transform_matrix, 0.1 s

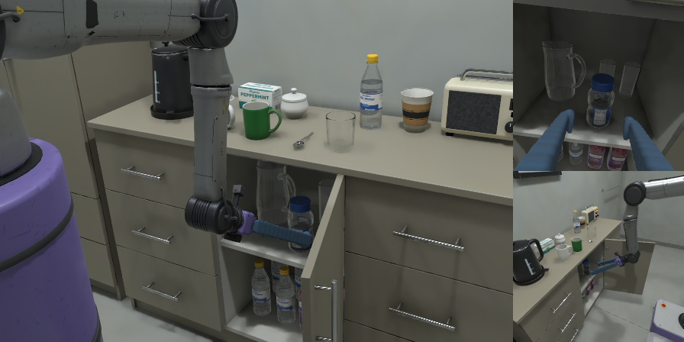R 885 29 544, 81 1 -58, 1 -100 0, 114. Camera -307 -663 1386, 76 49 -42, 52 -85 -6
matrix: 0.584 0.007 0.812 0.885 0.002 -1.000 0.007 0.029 0.812 -0.002 -0.584 0.544; gripper: 0.114

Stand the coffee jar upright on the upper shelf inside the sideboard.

matrix: 0.580 0.006 0.814 0.840 0.001 -1.000 0.006 0.028 0.814 -0.003 -0.580 0.553
